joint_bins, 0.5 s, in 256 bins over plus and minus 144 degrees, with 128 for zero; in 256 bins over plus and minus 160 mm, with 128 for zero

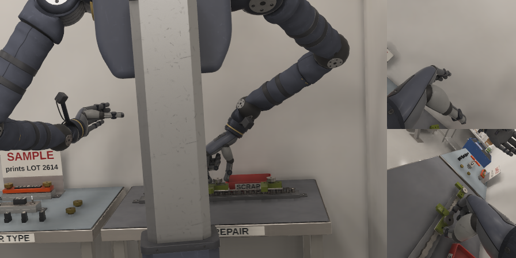R joints 49 44 -92 88 96 -36 -63, 414 -134 64, 0 -1 -100, -1 100 -1, 18, tips 15 24 124, 16 71 126, 7 43 74, -10 40 66, -22 39 59. L joints -16 37 -20 106 16 20 98, 456 159 278, 39 -92 6, -91 -40 -11, 96, tips 15 12 123, 21 -106 124, 4 -106 125, -13 -107 122, -28 -104 102. Torso joints 931. Camera -1419 22 527, 98 -5 -17, -6 -100 -6

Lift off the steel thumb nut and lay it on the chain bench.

117 131 138 138 83 132 186 50 128 128 128 128 128 128 128 128 128 128 128 128 128 128 128 128 128 128 128 128 128 128 255 128 128 128 128 128 128 128 128 128 128 128 128 128 128 128 128
